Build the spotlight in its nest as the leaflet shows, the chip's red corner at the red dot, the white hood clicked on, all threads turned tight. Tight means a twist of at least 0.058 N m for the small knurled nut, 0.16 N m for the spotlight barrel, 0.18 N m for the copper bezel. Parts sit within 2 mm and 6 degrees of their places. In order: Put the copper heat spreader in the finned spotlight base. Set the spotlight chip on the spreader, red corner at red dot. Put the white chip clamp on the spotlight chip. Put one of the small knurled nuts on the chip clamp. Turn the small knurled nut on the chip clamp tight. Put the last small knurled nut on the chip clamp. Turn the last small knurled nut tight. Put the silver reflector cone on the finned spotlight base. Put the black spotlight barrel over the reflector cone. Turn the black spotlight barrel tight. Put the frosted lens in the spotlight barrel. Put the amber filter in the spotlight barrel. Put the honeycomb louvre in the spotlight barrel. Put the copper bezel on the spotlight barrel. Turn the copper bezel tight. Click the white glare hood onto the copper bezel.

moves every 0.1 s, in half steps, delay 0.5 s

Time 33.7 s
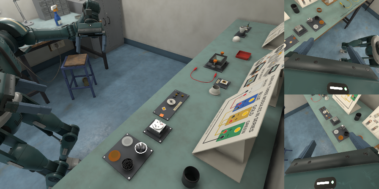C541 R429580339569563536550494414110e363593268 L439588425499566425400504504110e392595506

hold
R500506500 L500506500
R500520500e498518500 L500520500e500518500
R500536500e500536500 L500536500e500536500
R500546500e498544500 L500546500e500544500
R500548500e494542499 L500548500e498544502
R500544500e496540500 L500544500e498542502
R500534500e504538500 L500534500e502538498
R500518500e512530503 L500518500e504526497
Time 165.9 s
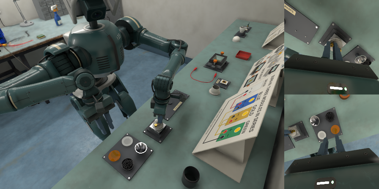C541 R464630347525594476428501430024e381581331 L516652376499600500466500406010e543599447

L500502500500610500500
L500502500500610500500
L500502500500610500500
L502502500500610500500
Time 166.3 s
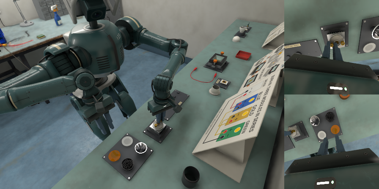C541 R464630347525594476428501430024e381581331 L516653376500600499408499462010e543598447

L502502500500610500500
L502502500500610500500
L502502500498608500500
L502502500498608500500
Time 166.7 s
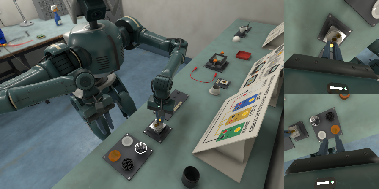C541 R464630347525594476428501430024e381581331 L516653376500600500410500543010e542597447

L502502500500610500500
L500502500500610498500
L500502500500610498500
L500502500500612500500
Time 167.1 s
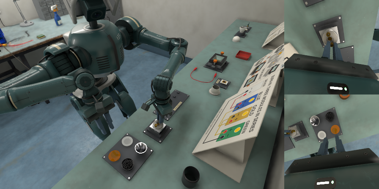C541 R464630347525594476428501430024e381581331 L516653376500600500471500596010e542596447

L500500500500610500500
L500500500500602500500
L500500500500564500500
L500500500500524500500
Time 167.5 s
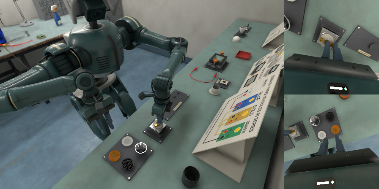C541 R464630347525594476428501430024e381581331 L517653376500600499550501586011e543596447

hold
hold
L500500500500454500510
L500500500500408500506
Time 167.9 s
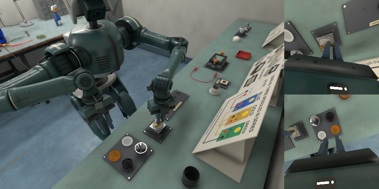C541 R464630347525594476428501430024e381581331 L516653376500600499596501527010e543596447

L500500500500392500500
L500500500502390500500
L500500500502390500500
L500500500500390500500
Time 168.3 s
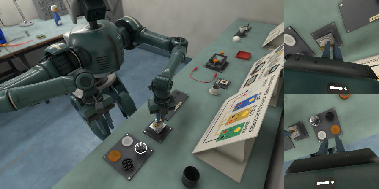C541 R464630347525594476428501430024e381581331 L516653376500600499596501527010e543596447

L500500500500390500500
L500500500500392500500
L500500500500392500500
L500500500500390500500
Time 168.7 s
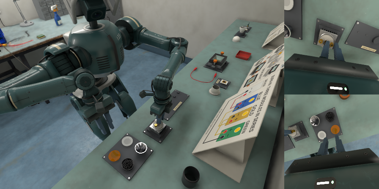C541 R464630347525594476428501430024e381581331 L517653376500600500546500589016e543596447

L500500500500390500500
L500500500500392500500
L500500500500392500500
L500500500500390500500
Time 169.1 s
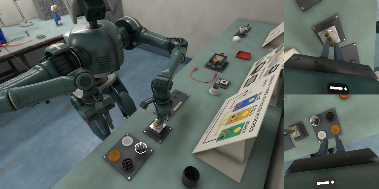C541 R464630347525594476428501430024e381581331 L516653376500600500466500594016e543596447

L500500500500390500500
L500500500500390500500
L500500500500390500500
L500500500500392500500
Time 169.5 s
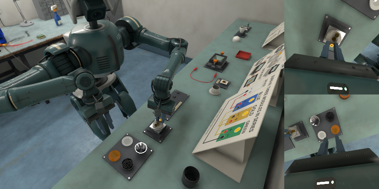C541 R464630347525594476428501430024e381581331 L516653376500600500407500538016e543597447

L500500500502392500500
L500500500502390500500
L500500500500390500500
L500500500500390500500
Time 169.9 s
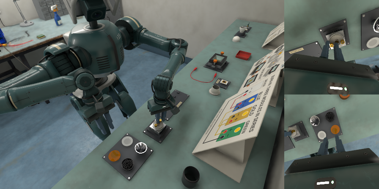C541 R464630347525594476428501430024e381581331 L516653376500600499410500457016e543597447

L500500500500390500500
L500500500500406500491
L500500500500484500500
L500500500500566500500
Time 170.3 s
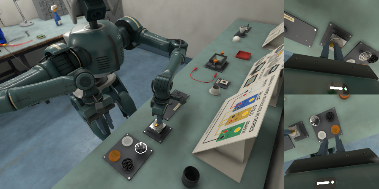C541 R464630347525594476428501430024e381581331 L516653376500600500471500404016e542598447

L500500498500602500500
L500500498500610500500
L500500500498610500496
L500502500498610500504
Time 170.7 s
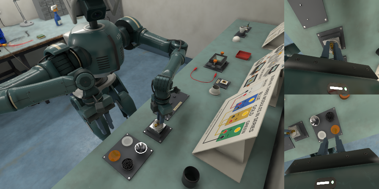C541 R464630347525594476428501430024e381581331 L517653376500600499539500408010e543599447

L500502500500610500500
L500502500500610500500
L500500500500610500500
L500500500500610500500
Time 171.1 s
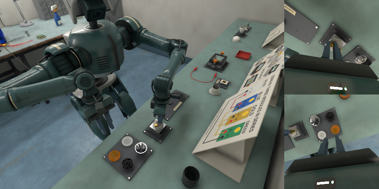C541 R464630347525594476428501430024e381581331 L516653376500600500466500406010e542598447

L500500500500610500500
L502500500500610500500
L502500500500610500500
L502500500498610500500
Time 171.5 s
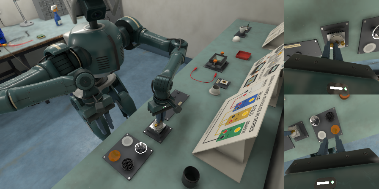C541 R464630347525594476428501430024e381581331 L516653376500600500408500462011e543598447

L502500500498610500500
L502500500500610500500
L500500498500610500500
L500500498500610500500
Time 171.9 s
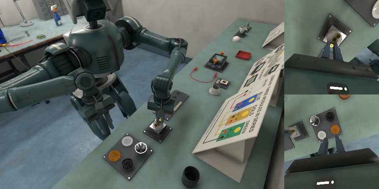C541 R464630347525594476428501430024e381581331 L516653376500600500410500543011e542597447

L500500498498610500500
L500500500498610500500
L500500500500610500500
L498500500500610500500
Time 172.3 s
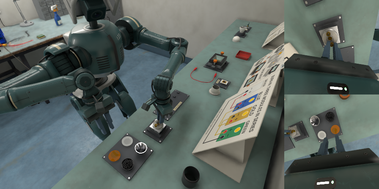C541 R464630347525594476428501430024e381581331 L517653376500600500471500596010e543596447

L498500500500610500500
L500500500500602500500
L500500500500564500500
hold
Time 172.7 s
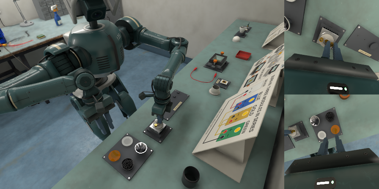C541 R464630347525594476428501430024e381581331 L517653376500600499551501586010e543596447

hold
hold
L500500500500522500500
L500500500500540500504
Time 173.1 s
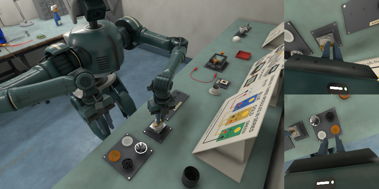C541 R464630347525594476428501430024e381581331 L516653375499600499596501527010e543595447

L500500500500528500500
L502500500500510498500
hold
hold
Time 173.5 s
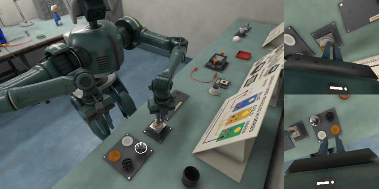C541 R464630347525594476428501430024e381581331 L516653375499600499598501521010e543595447

hold
hold
L500500500500522500500
L502500500500540500500
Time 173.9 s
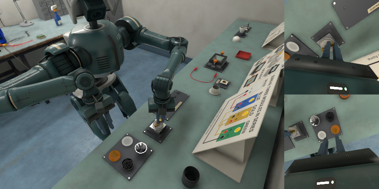C541 R464630347525594476428501430024e381581331 L516653375500600499600500504010e543595447

L502502500500528500500
L502502500500510500500
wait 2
L502502500500454500510
L502502500500408500505
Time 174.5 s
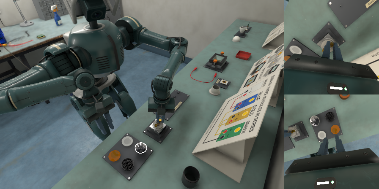C541 R464630347525594476428501430024e381581331 L516653375500600499599500489011e543595447

L500500500500392500500
L498500500500390500500
L498500500500390500500
L498500500500390500500
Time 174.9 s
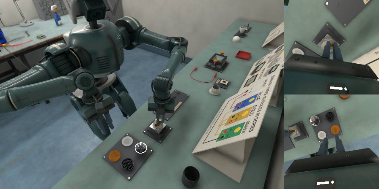C541 R464630347525594476428501430024e381581331 L516653375500600499599500484010e543595447

L500500500500392500500
L500500500500400500500
L500500500500436500500
hold
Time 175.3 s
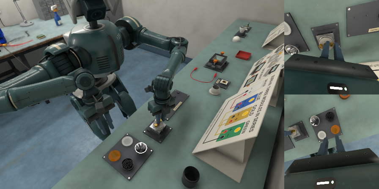C541 R464630347525594476428501430024e381581331 L517653376500600499583501556015e543595447

hold
L500500500500500500492
hold
hold
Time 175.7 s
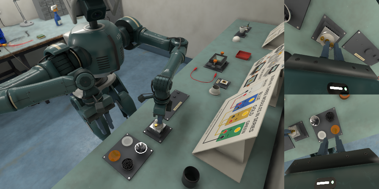C541 R464630347525594476428501430024e381581331 L516653376500600499517501599015e543596447

hold
hold
L500500500500500500496
L500500500500500500504
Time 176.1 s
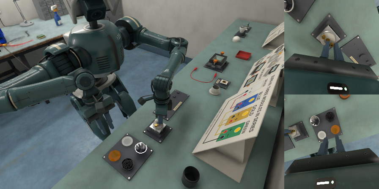C541 R464630347525594476428501430024e381581331 L516653376500600499506501600013e543596447

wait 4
L500500500500524500500
L500500500500548500500
L500500500500554500500
L500500500500550500500
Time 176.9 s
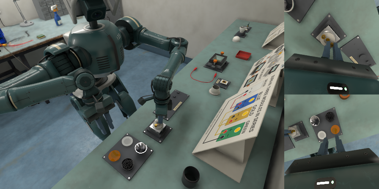C541 R464630347525594476428501430024e381581331 L516653376500600499506501600010e543596447

L500500500500532500500
hold
hold
L500500500500500500500
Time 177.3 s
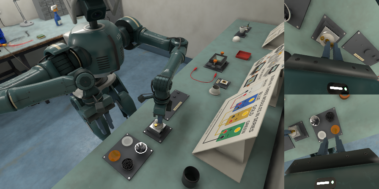C541 R464630347525594476428501430024e381581331 L516653376500600499529501596011e543596447

L500500500500508500500
L500500500500528500500
L500500500500536500500
L500500500500522500500
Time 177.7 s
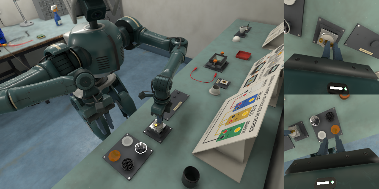C541 R464630347525594476428501430024e381581331 L516653376500600499547501588010e543596447

hold
hold
hold
L500500500500520500500
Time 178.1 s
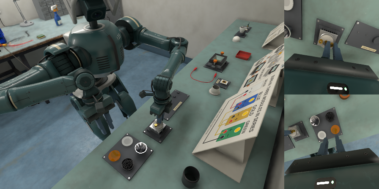C541 R464630347525594476428501430024e381581331 L516653376500600499558501581010e543596447

L500500500500538500500
L500500500500530500500
hold
hold
L500500500500522500490
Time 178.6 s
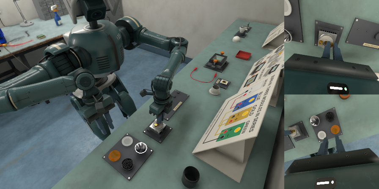C541 R464630347525594476428501430024e381581331 L516653376500600499563500578010e543595447

L500500500500538500500
L500500500500528500500
hold
hold
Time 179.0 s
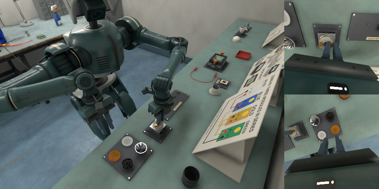C541 R464630347525594476428501430024e381581331 L516653376500600499576500565010e543595447

hold
hold
L500500500500522500500
L500500500500540500500
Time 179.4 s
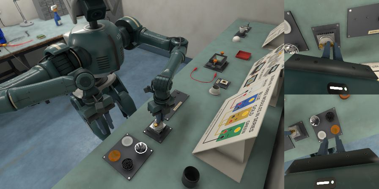C541 R464630347525594476428501430024e381581331 L516653376500600499587500550010e543595447

L500500500500530500500
hold
hold
hold
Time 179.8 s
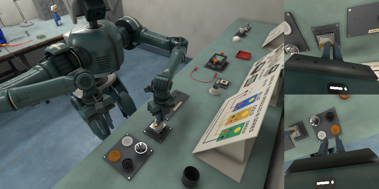C541 R464630347525594476428501430024e381581331 L516653376500600499588500547010e543595447

L500500500500520500500
L500500500500538500500
L500500500500530500500
hold
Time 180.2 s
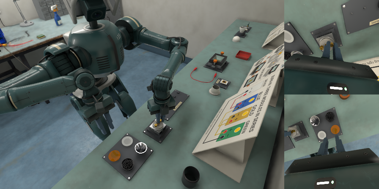C541 R464630347525594476428501430024e381581331 L516653376500600499595500531010e543595447

hold
L500500500500500500510
L500500500500500500508
hold
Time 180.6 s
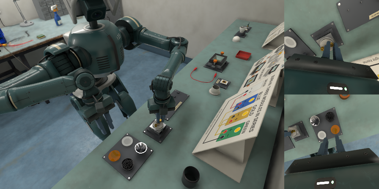C541 R464630347525594476428501430024e381581331 L516653376500600499599500515010e543595447

hold
hold
hold
hold
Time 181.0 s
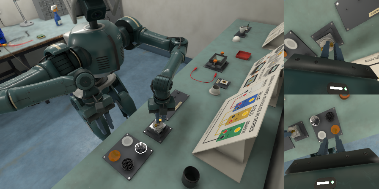C541 R464630347525594476428501430024e381581331 L516653376500600499599500512020e543595447

hold
hold
hold
hold
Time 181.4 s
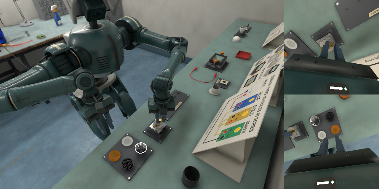C541 R464630347525594476428501430024e381581331 L516653376500600499599500512018e543595447

hold
hold
hold
hold
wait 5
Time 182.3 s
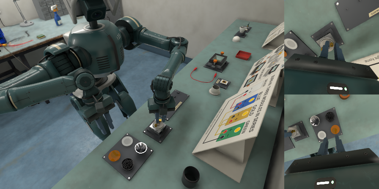C541 R464630347525594476428501430024e381581331 L516653376500600499599500512018e543595447

hold
hold
hold
hold
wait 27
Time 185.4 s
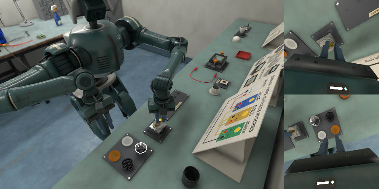C541 R464630347525594476428501430024e381581331 L516653376500600499599500512018e543595447

hold
hold
hold
hold
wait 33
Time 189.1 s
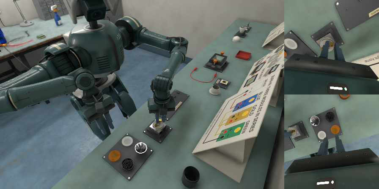C541 R464630347525594476428501430024e381581331 L516653376500600499599500512018e543595447

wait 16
L500498500502456500500
L500498500502412500500
L500496500500396500500
L502496500500396500500
L502496500500396500500
L500496500500396500500
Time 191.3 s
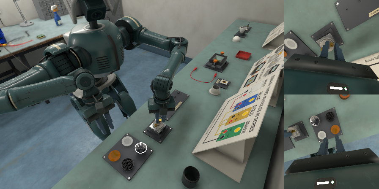C541 R464630347525594476428501430024e381581331 L516653376500600499599500517018e543595447

L500496500500396500500
L500496500500396500500
L500496500500396502500
L500496500500396502500
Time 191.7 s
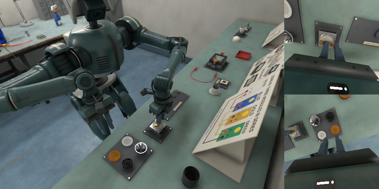C541 R464630347525594476428501430024e381581331 L517652376500600499559501581018e543595447

L500496500500396500500
L500496500500396500500
L498496500500396500500
L500494500500402500500
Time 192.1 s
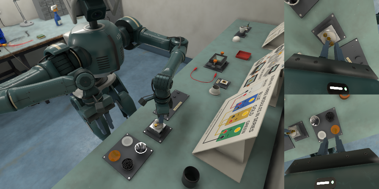C541 R464630347525594476428501430024e381581331 L517651376500600499483501599018e543595447

L501482504498430502500
L504466513496460501500
L514454534494470501500
R502502500500500500538 L523450557492466501500
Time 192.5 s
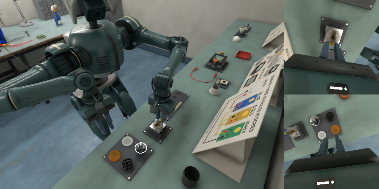C541 R464630347525594476428501430024e381581331 L517650376500600499418500557018e543595447

R514510502500498500500 L531454576490464501500
R528522501500494500500 L532462585490464499500
R550534500500490500500 L534470587492464499500
R567544498500490500500 L535474589492464499500
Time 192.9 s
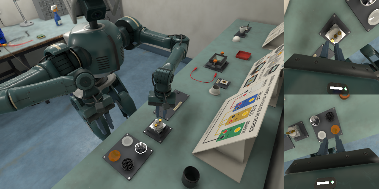C541 R464630347525594476428501430024e381581331 L517645378499600496401500514018e544593449

R575550499500488500500 L537480589492464499500
R574552501500488500500 L535482591492464497500
R560554501500488500500e569500492 L535484591493464495500
R542550499500488500500 L537486591493464495500
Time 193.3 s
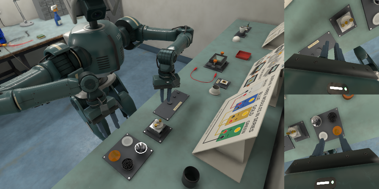C541 R469634347525594477431501428052e385580330 L524635394502599488401500486018e553589467

R524538499500490498500 L537490593493464495500
R510528501500494498500 L537492593495464495500
R502514500500496500500 L537494593495464495500
R500504500 L537498591495464493500
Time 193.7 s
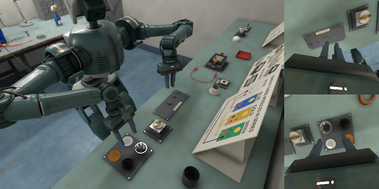C541 R485645347526594479437500422062e402578327 L532631414508598483408500460018e558588490

L532502581495464493500
L528504566495464493500
L520508547497470494500
L513512528499478494500
